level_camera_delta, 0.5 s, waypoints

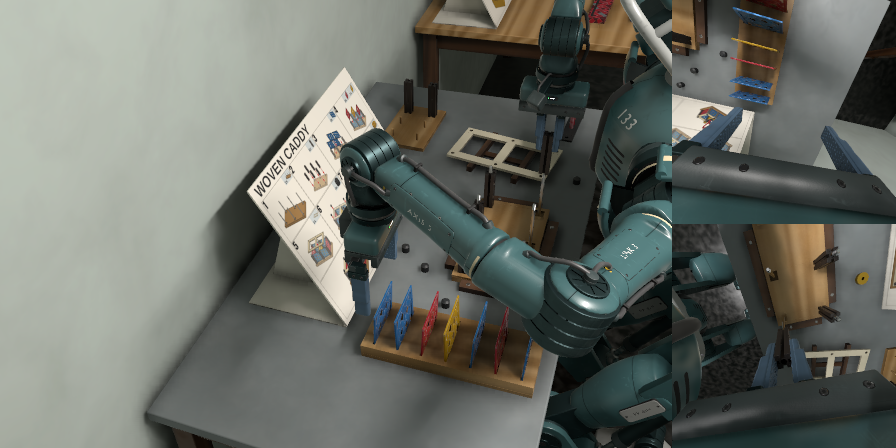R 329 773 1136, 0 100 0, -93 0 37, 18. L 3 739 771, 0 100 0, -36 0 -93, 110. Base. Camera 954, -5 63 77, 100 8 0

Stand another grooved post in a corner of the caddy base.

R500508500500501499482 L500500500 B500500500
